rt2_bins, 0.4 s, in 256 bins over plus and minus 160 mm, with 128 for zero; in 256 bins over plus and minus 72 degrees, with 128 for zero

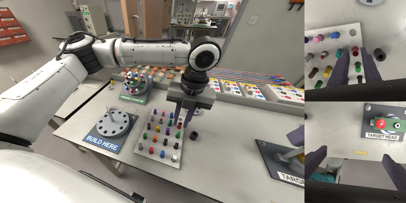R 334 -262 202, 0 0 -100, 0 -100 0, 128. L 410 12 47, 0 0 -100, 5 -100 0, 27. Base. Head 21 43. Camera 147 30 383, 68 27 -68, 36 -93 0

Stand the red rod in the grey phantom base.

0 128 128 128 128 128 128 0 127 128 120 128 128 128 241 128 128 128 128 128
